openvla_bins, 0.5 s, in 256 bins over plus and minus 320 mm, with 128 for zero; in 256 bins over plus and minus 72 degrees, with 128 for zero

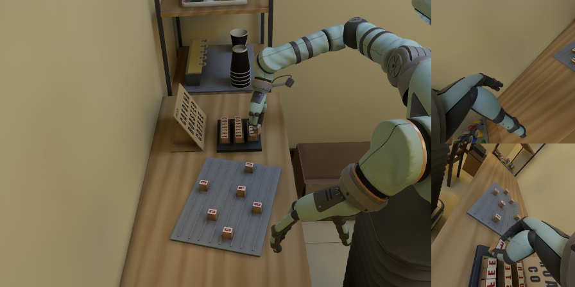R 132 -52 1375, 6 79 62, -50 56 -66, 8, tips 13 24 104, 13 52 105, 6 38 53. L 140 141 635, 6 78 62, 100 -3 -6, 81, tips 13 10 103, 18 -89 104, 3 -89 105. Base. Camera 903, -6 -78 -62

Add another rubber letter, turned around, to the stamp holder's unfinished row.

125 114 146 132 191 178 0 128 128 128 128 128 128 128 128 128 128 128 128 128 128 128 255 128 128 128 128 128 128 128 128 128 128 128 128
